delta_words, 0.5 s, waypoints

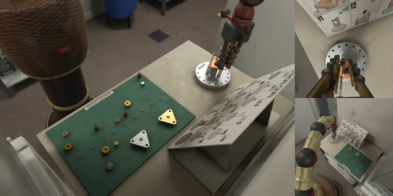R 315 564 638, -1 100 0, -91 -1 -42, 20. Base. Camera 666, 2 78 63, 100 -2 0

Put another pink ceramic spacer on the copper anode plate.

R left 6 up 66 near 3 tipaway 0 open 6 B500500500
